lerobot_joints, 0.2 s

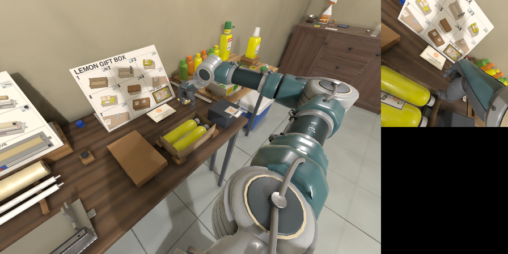R joints 95 103 -96 103 79 -53 14, 425 -537 125, -1 -1 -100, 98 -21 -1, 23, tips 15 20 124, 15 73 125, 6 43 74, -10 40 66, -21 39 60. Torso joints 636. Base. Head -56 45. Camera 95 -73 559, 39 -58 -71, -83 -55 0
{"j1.pos": 94.8, "j2.pos": 103.3, "j3.pos": -96.0, "j4.pos": 102.6, "j5.pos": 79.4, "j6.pos": -53.3, "j7.pos": 14.1, "grip.pos": 24, "thumb_x.pos": 14.8, "thumb_y.pos": 20.4, "thumb_z.pos": 124.4, "index_x.pos": 14.8, "index_y.pos": 73.1, "index_z.pos": 125.2, "middle_x.pos": 6.3, "middle_y.pos": 43.1, "middle_z.pos": 73.8, "ring_x.pos": -9.9, "ring_y.pos": 39.9, "ring_z.pos": 65.9, "little_x.pos": -21.5, "little_y.pos": 38.8, "little_z.pos": 59.6, "t1.pos": 636.0, "forward.pos": 0.0, "left.pos": 0.0, "turn_left.pos": 0.0, "pan.pos": -56.3, "tilt.pos": 45.3}

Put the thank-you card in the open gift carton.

{"j1.pos": 92.7, "j2.pos": 95.1, "j3.pos": -97.4, "j4.pos": 96.0, "j5.pos": 78.2, "j6.pos": -49.4, "j7.pos": 17.1, "grip.pos": 24, "thumb_x.pos": 14.8, "thumb_y.pos": 20.0, "thumb_z.pos": 124.4, "index_x.pos": 14.4, "index_y.pos": 73.4, "index_z.pos": 125.1, "middle_x.pos": 6.3, "middle_y.pos": 43.2, "middle_z.pos": 74.0, "ring_x.pos": -9.9, "ring_y.pos": 40.2, "ring_z.pos": 65.7, "little_x.pos": -21.1, "little_y.pos": 38.9, "little_z.pos": 59.0, "t1.pos": 636.0, "forward.pos": 0.1, "left.pos": -0.1, "turn_left.pos": 0.0, "pan.pos": -56.2, "tilt.pos": 45.3}
